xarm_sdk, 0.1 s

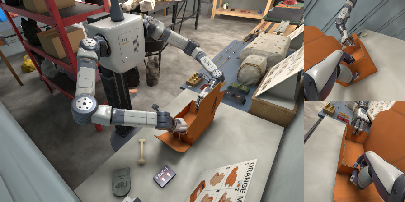R 529 -120 824, -14 9 -99, 39 92 3, 0, tips 16 37 106, 20 52 107, 7 45 62, -11 42 55, -22 42 51. L 546 110 835, 1 -36 -93, 0 93 -36, 15, tips 15 -31 124, 24 -60 125, 5 -61 125, -10 -45 57, -22 -41 51. Base. Camera 838 -639 1555, -51 56 -65, 77 64 -5
right.set_servo_cartesian([529.1, -120.3, 823.6, 178.3, -9.7, 157.3])
right.set_gripper_position(0)
right.move_thumb(16.2, 37.3, 105.6)
right.move_index(19.8, 52.3, 106.7)
right.move_middle(6.7, 44.8, 62.4)
right.move_ring(-10.6, 42.3, 54.7)
right.move_little(-22.2, 41.8, 50.9)
left.set_servo_cartesian([546.1, 109.6, 834.8, -158.7, 0.4, 179.9])
left.set_gripper_position(129)
left.move_thumb(15.2, -30.7, 123.6)
left.move_index(24.3, -59.9, 124.9)
left.move_middle(4.9, -60.6, 124.9)
left.move_ring(-10.5, -44.7, 57.4)
left.move_little(-22.1, -41.3, 50.9)
base.move(0.0, 0.0, 0.0)

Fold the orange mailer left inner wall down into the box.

right.set_servo_cartesian([528.6, -122.1, 811.6, 179.5, -11.3, 156.6])
right.move_thumb(20.3, 53.5, 95.7)
right.move_index(21.7, 39.3, 97.6)
right.move_ring(-10.7, 43.2, 56.0)
right.move_little(-21.4, 41.1, 51.2)
left.set_servo_cartesian([548.8, 111.7, 830.6, -161.4, 0.1, 180.4])
left.set_gripper_position(0)
left.move_thumb(18.2, -55.7, 114.6)
left.move_index(21.3, -46.9, 119.9)
left.move_middle(5.9, -47.6, 118.9)
left.move_ring(-10.4, -43.7, 57.3)
left.move_little(-21.6, -41.0, 51.4)
